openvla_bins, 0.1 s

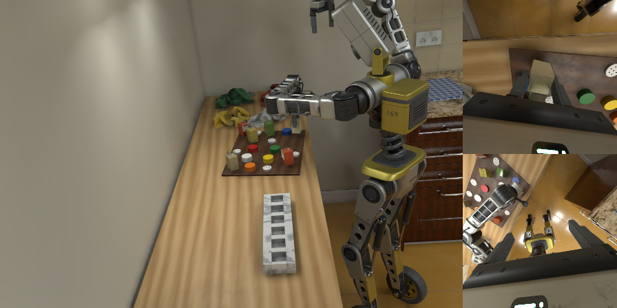R 406 -562 2011, 13 89 45, 74 -39 56, 110. L 311 -151 2190, 12 88 45, -33 47 -82, 43. Base. Camera 974, -13 -88 -45

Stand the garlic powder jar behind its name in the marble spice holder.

128 128 128 128 128 128 255 125 116 119 128 126 125 78 128 128 128
